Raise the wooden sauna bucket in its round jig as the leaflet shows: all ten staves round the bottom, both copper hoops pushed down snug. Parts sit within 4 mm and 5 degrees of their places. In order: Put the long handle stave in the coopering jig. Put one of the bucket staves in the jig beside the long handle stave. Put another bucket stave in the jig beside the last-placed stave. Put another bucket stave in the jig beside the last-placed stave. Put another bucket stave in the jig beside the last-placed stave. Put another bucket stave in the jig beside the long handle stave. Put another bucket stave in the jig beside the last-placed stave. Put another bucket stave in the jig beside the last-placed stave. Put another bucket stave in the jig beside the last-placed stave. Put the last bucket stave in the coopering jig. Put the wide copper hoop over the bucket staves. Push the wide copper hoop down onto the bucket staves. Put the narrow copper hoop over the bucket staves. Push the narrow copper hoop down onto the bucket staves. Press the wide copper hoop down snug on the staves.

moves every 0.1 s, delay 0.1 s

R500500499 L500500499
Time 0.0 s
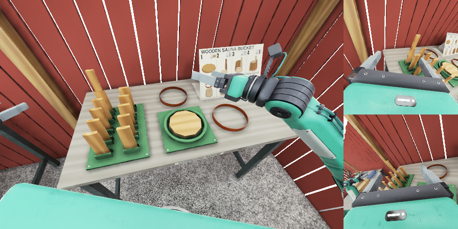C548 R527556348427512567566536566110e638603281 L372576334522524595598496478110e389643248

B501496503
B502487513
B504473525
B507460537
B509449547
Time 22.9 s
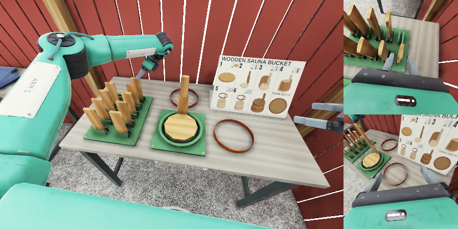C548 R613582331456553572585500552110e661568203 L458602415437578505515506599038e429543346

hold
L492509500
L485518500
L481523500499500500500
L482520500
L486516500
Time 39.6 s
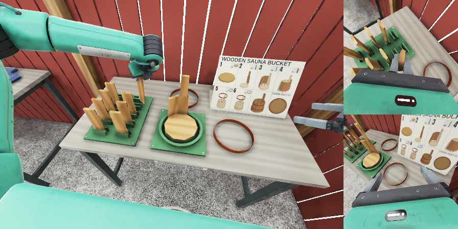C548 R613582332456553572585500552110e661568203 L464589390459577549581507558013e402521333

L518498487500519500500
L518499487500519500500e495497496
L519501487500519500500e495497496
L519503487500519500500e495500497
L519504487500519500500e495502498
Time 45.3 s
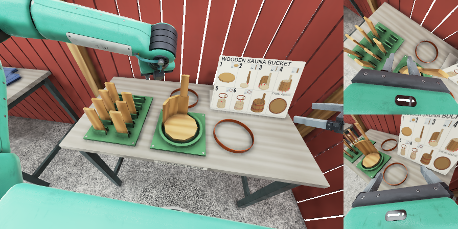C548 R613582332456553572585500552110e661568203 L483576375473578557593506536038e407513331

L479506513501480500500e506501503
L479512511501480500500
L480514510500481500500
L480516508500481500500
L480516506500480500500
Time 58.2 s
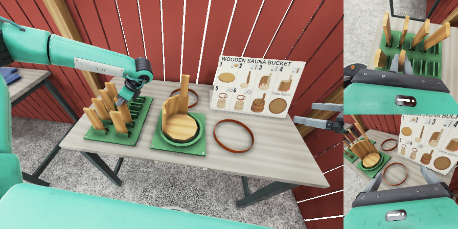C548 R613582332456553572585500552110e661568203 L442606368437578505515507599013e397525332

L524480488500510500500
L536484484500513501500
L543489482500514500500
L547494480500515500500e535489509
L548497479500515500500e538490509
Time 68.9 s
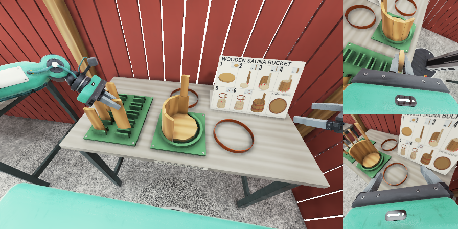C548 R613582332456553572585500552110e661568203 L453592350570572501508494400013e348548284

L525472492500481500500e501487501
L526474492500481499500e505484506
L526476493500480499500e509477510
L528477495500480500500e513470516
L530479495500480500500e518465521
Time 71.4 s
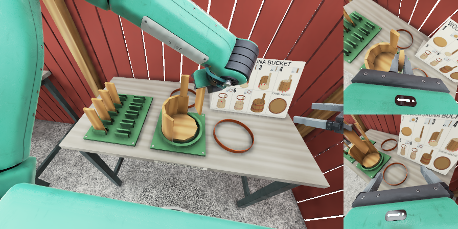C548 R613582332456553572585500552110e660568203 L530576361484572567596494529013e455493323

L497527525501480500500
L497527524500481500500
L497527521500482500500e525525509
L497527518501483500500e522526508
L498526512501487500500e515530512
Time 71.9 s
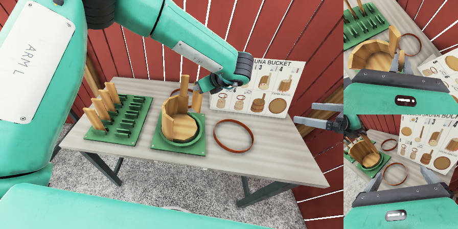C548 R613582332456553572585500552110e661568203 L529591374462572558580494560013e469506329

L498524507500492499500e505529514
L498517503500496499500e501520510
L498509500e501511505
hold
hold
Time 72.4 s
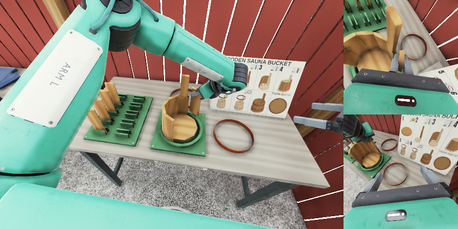C548 R613582331456553572585500552110e661568203 L529601377454572552570494571013e473518334

hold
L499500499500500500500
hold
L497502497
L493507495
L491510494499500500500
L493512495
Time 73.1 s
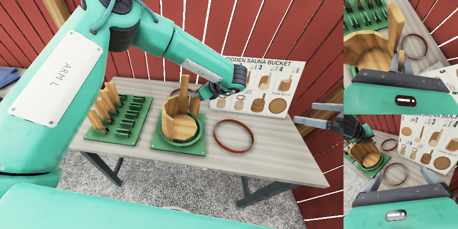C548 R613582332456553572585500552110e660568203 L528602377454572552571494571013e472518334

L496511497
L498511498
L499511499
L499511500
L499510499
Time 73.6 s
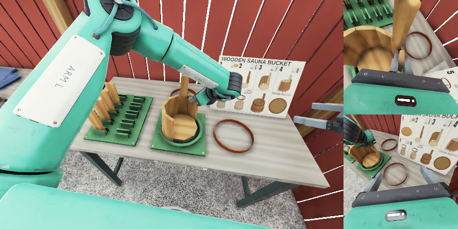C548 R613582332456553572585500552110e661568203 L526609375454572551570495571013e472521335

L498510498e499509504
L498507498e497510505
L498504499
hold
hold
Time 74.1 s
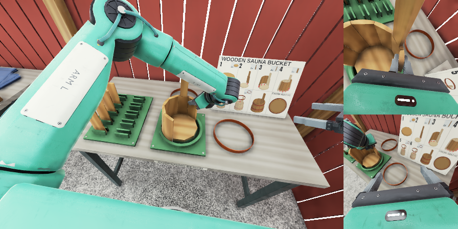C548 R613582332456553572585500552110e661568203 L526613375454572552570494571013e472525337

L499501499500500500525
hold
hold
hold
L502493496
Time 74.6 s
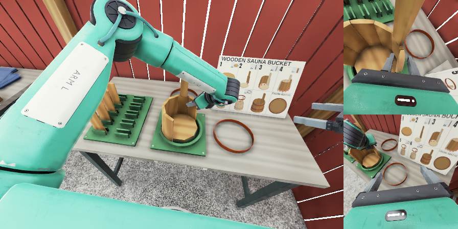C548 R613582332456553572585500552110e661568203 L526613375454572551570494571038e472525337

L507482491
L510474486
L508473484500502500500
L499475484500507500500
L484480486500513500500
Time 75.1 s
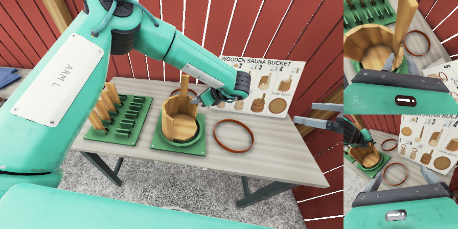C548 R613582332456553572585500552110e660568203 L530603370455572553572494569038e473520335

L472484488500517500500
L467488489500519500500
L466490489499519500500
L465491490499519500500
L464492491500519500500e448483493
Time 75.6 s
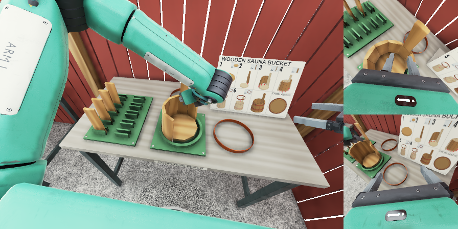C548 R613582332456553572585500552110e661568203 L516595364474572564590494543038e453508334

L464493492500519500500e448485490
L465493493500519500500
L464494496500519500500
L463495500500519500500
L464496503499518500500
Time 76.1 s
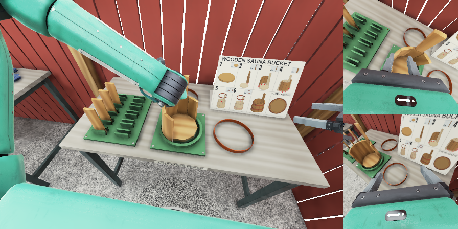C548 R613582332456553572585500552110e661568203 L497592362498572569599494509038e423502329

L466497505499519500500e427523483
L466498508500519500500e422538482
L466500512500519500500e423549479
L467501516501519500500e432547473
L469502518501519500500e441542469
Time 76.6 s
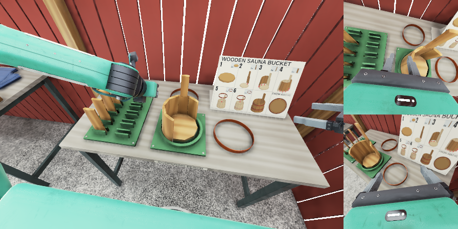C548 R613582332456553572585500552110e661568203 L480591366521573565597494475038e385516319

L470502519500520500500e452536468
L470503519500520500500e461532469
L470502519500520500500e469529472
L469503518500519500500e477524476
L469502518501519500500
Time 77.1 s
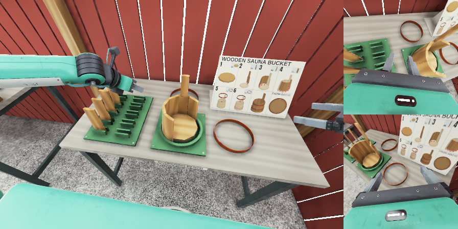C548 R613582332456553572585500552110e661568203 L464592377543573554582494443038e362534304

L469503518501520500500
L469503518501520500500
L469503517500520500500
L469503517500520501500
L469503516500520501500
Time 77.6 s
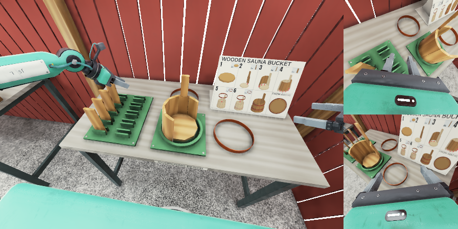C548 R613582332456553572585500552110e661568203 L447593386559572536558493419038e355543296

L469503516501520500500
L468503516501520500500
L468504517501519500500
L468504517500519500500e513501520
L468504516500520500500e517500525
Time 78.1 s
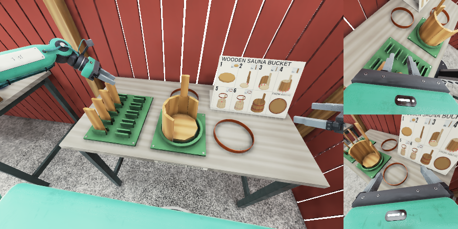C548 R613582332456553572585500552110e661568203 L431595396568572514527494404038e357548301

L467504517500520500500
L467506517500519500500
L471509516501518501500
L478512514501517501500
L487513509500512501500
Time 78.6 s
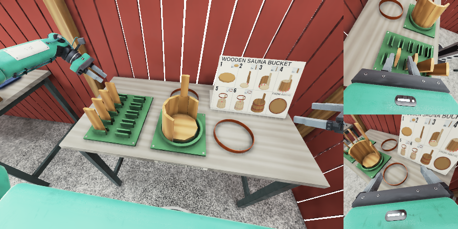C548 R613582332456553572585500552110e661568203 L415599404569572490492494400038e368550315

L496509503500506501500
L501504499
hold
hold
hold
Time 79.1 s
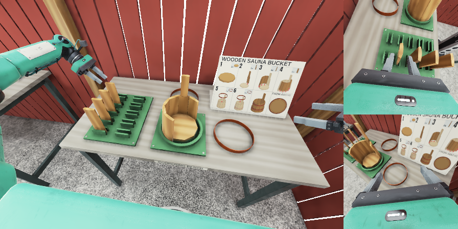C548 R613582332456553572585500552110e661568203 L413602406568572485484494401038e374552322

L508508497
L516516495
L519520494
L518519494
L515516495
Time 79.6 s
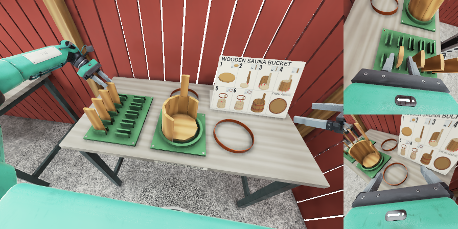C548 R613582332456553572585500552110e661568203 L419608404568572485484494401038e373554321

L511511497e501501500
L506506498e501499500
Le501499501
hold
hold
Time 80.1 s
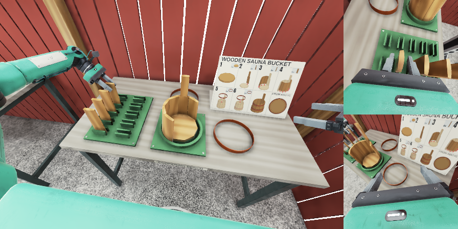C548 R613582332456553572585500552110e661568203 L423613403568572485484494401038e373555321

L500500499500500499462
hold
L500500499
hold
L500498499
L500489499
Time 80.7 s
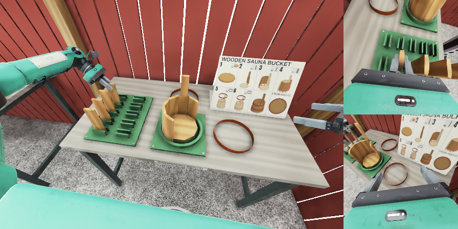C548 R613582332456553572585500552110e661568203 L423613403568572485484494401013e373555321

L500478499500499500500
L503472500500498500500
L508471502500496500500
L519473506500491500500
L530475510501487500500
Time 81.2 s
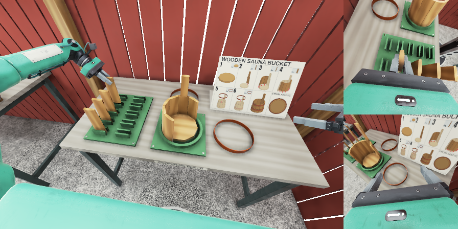C548 R613582332456553572585500552110e661568203 L425603404568572487487494401013e372551320

L540476513501484500500e503484501
L546478514500482500500
L550480512500481500500
L551483508500481500500
L551485503501481500500e507479501
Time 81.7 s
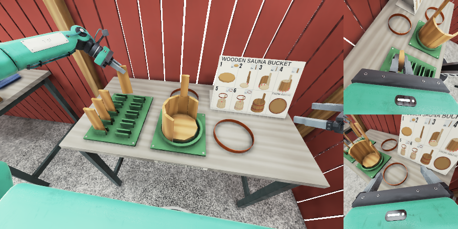C548 R613582332456553572585500552110e661568203 L448590411569572509519494402013e375542321

L551487498501481499500
L552488494500481499500
L551490492500481500500
L551492491500481500500e527459506
L551492489500481500500e535455507
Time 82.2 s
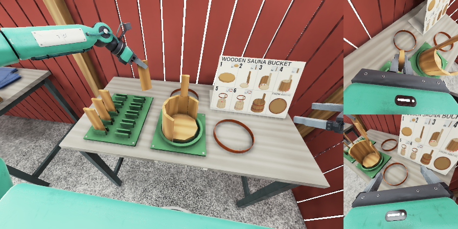C548 R613582332456553572585500552110e661568203 L473584410563572530548494413013e380531322

L550493488500481500500e539459507
L549494486500481500500e542464508
L548495485500481500500e544470508
L548494484500481499500e544480511
L549495483500480499500e541495515
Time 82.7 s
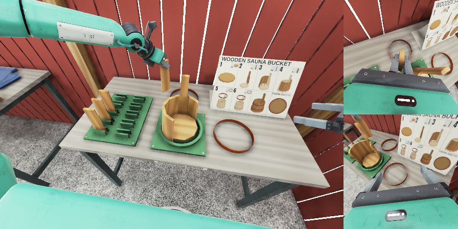C548 R613582332456553572585500552110e661568203 L499581404549572549574495433013e400511326

L548496483500480499500e543500517
L546498482500480499500
L546498479500481499500
L545500475500481500500
L541504472500481500500e563489499
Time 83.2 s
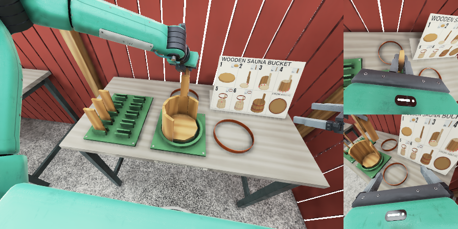C548 R613582332456553572585500552110e661568203 L525580395530572562593494463013e425507333

L533510466501481500500
L523515461501481500500
L509521460500482500500
L498525462499483499500e531500495
L492526468500485499500
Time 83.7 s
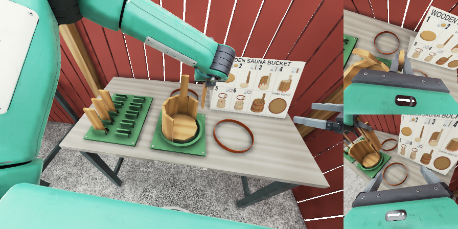C548 R613582332456553572585500552110e660568203 L540586377507572569600494495013e453504331

L492525474500488500500
L494525483500491500500
L496524490499494500500
L498517495
L499508498
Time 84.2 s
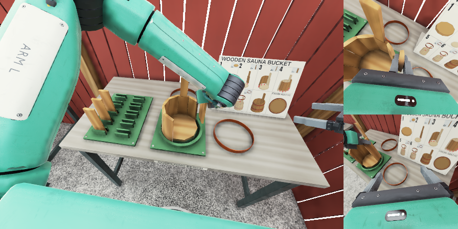C548 R613582332456553572585500552110e661568203 L537599366494572569599494515013e463507331

L499502499
hold
hold
L494505499
L490510499501500500500
L490513499
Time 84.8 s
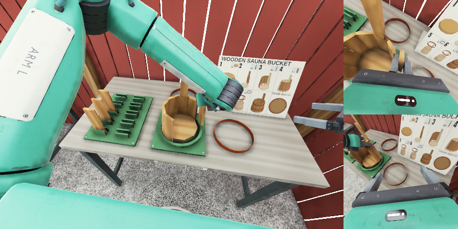C548 R613582332456553572585500552110e660568203 L537602365494573569599494516013e463509332

L493513499
L497512499e504504501
L498511499
L499511499
L499511499
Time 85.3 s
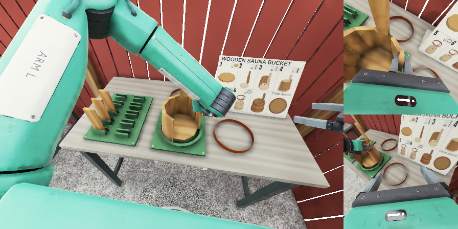C548 R613582332456553572585500552110e661568203 L534608365493572569599494516013e464511333

L499511499
L498509499
L498506499
hold
hold
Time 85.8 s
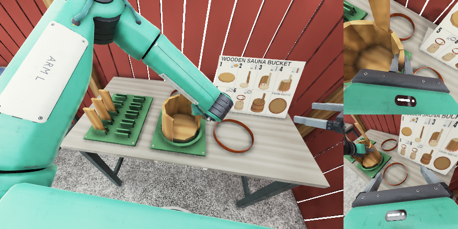C548 R613582332456553573585500552110e661568203 L534612365494572569599494516013e465514335

L499504499500500500525
hold
hold
hold
L498497498
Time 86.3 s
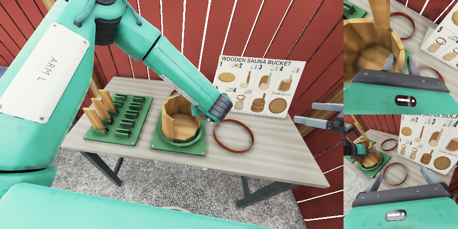C548 R613582332456553572585500552110e661568203 L534613365494572569599494516038e466515335

L499488491
L500477483
L498471480500502500500e494477489
L493470483500504500500
L481471492500510500500
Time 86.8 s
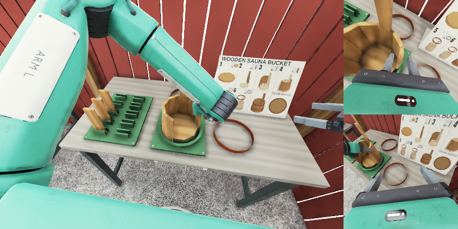C548 R613582332456553572585500552110e660568203 L534606360494572569599494515038e464509332

L467474502500516500500
L458477509500519500500e429482495
L456479511499520500500e424486491
L456482512499520500500e422493487
L455486512500520500500e415509488
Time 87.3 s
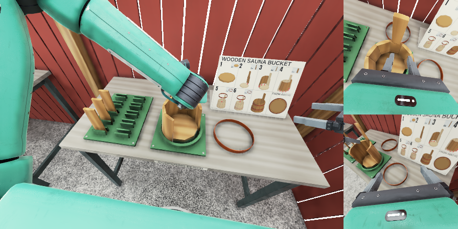C548 R613582332456553572585500552110e661568203 L518592361513572568599494487038e435499328

L454491512500520500500e407531491
L452496513500520500500e407542487
L452501514500520500500e414548481
L453505513500520500500e422553475
L454509513500520500500e432553471
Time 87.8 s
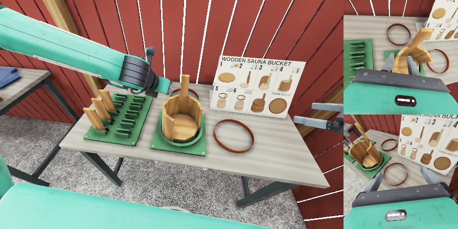C548 R613582332456553572585500552110e661568203 L494588368537572559588494453038e390513321

L454512513501520500500e444548468
L454512512501520500500e456539467
L455510512501520500500e465535469
L454507512500520500500e471535472
L452507512500521501500
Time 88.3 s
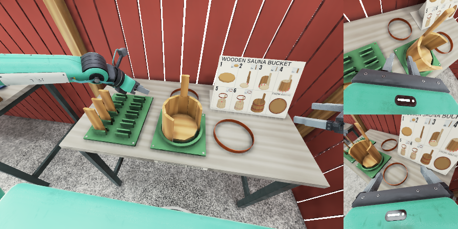C548 R613582332456553572585500552110e661568203 L470594375555572543566493425038e362536305

L451506511501521501500
L452504510501521500500
L452503510500521500500
L451503511500521500500
L451503511500520500500
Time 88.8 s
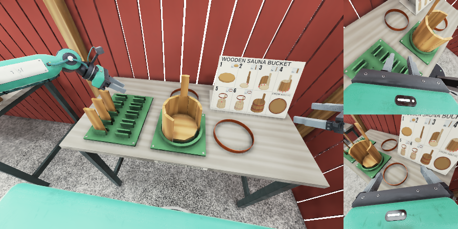C548 R613582332456553572585500552110e661568203 L445596382567572520535494407038e354549296

L450502511501520500500e505501509
L451502510501521501500
L452503510500520501500
L458508509500518501500
L468512507500515500500
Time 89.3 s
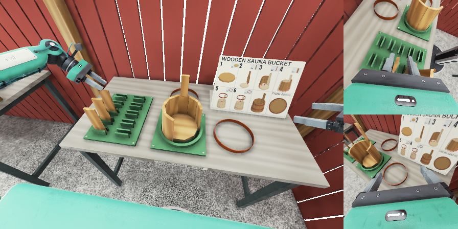C548 R613582332456553572585500552110e661568203 L419597388570572495499494400038e357550301

L483511503500510501500
L497508500
hold
hold
hold
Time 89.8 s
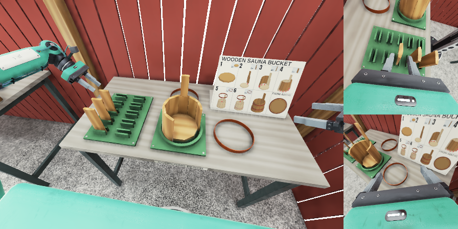C548 R613582332456553572585500552110e661568203 L411602390568572485485494401038e360552306

L508509498
L516517496
L519520495
L518518495e501502501
L515515496e502501503
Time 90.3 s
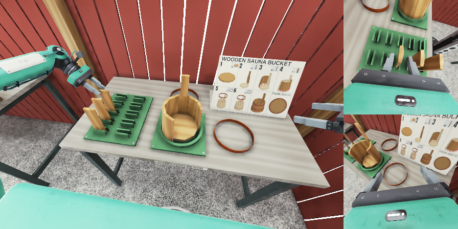C548 R613582332456553572585500552110e661568203 L416607389568572485485493401038e360553307

L511511497e502501503
L506506498
hold
hold
hold
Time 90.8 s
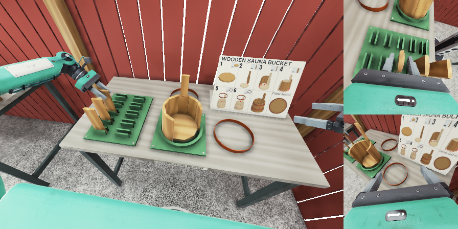C548 R613582332456553572585500552110e661568203 L421612388568572485485493401038e361554308

L499500499500500500462
hold
hold
hold
L500498499
L500489499
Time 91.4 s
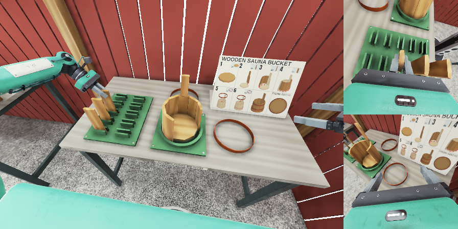C548 R613582332456553572585500552110e661568203 L421612388568572485485493401013e361554307

L501478499
L503472498501499500500
L507472496500497500500
L517472493500494499500
L527471490500492499500
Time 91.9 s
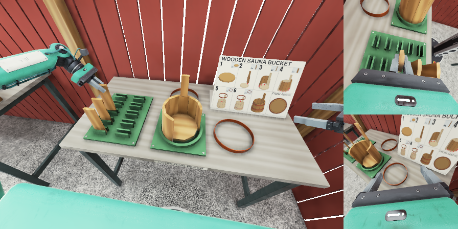C548 R613582332456553572585500552110e661568203 L422602387568572486487494401013e360551306

L536470486500490500500e494490490
L541469485500489500500e495487490
L542471484500489500500
L543471483500489499500
L544473483500488499500
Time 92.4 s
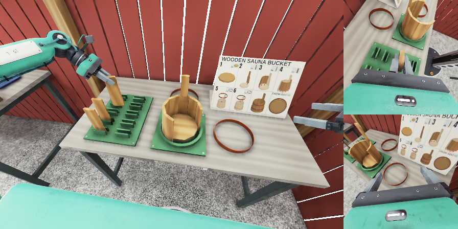C548 R613582332456553572585500552110e661568203 L440587381569572499504494400013e357546301

L545474482500488499500
L546477482500488500500e506482504
L547479481500488500500
L547481481500488500500
L547483480500489499500
